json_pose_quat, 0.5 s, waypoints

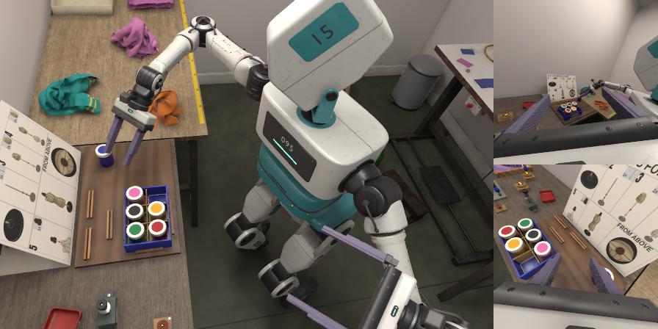R 499 -350 138, 62 24 -75, 36 -93 -1, 70. L 352 296 424, 39 -92 -7, -83 -39 40, 128. Base. Camera 646 393 1042, -42 -45 -79, -81 57 10
{"right": {"position": [0.499, -0.350, 0.138], "rotation": [0.068, -0.920, -0.168, -0.348], "gripper": 0.070}, "left": {"position": [0.352, 0.296, 0.424], "rotation": [0.484, 0.680, -0.269, 0.481], "gripper": 0.128}, "base": [0.000, 0.000, 0.000]}

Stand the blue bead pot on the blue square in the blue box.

{"right": {"position": [0.516, -0.439, 0.122], "rotation": [0.063, -0.925, -0.170, -0.333], "gripper": 0.071}, "left": {"position": [0.352, 0.295, 0.424]}}
